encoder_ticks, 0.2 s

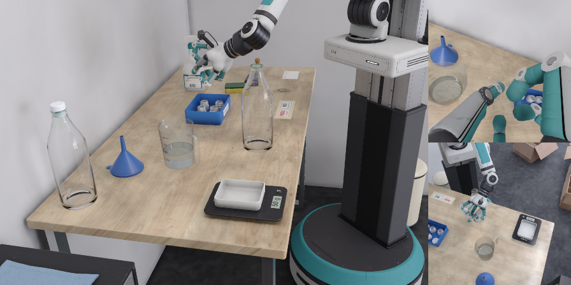R joints -5 33 103 -85 49 -118, 710 -130 297, 47 -71 -52, -88 -31 -37, 20, tips 0 0 147, 25 -8 109, 16 21 108, -16 22 109, -26 -8 108. Torso joints 834. Camera 1359 1138 744, -43 -78 -45, -86 51 -6
1989,2424,3224,1081,2605,705,20,0,0,147,25,-8,109,16,21,108,-16,22,109,-26,-8,108,834

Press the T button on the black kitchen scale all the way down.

1967,2409,3225,1201,2542,640,20,0,0,147,26,-8,109,16,22,108,-16,22,109,-26,-9,109,834
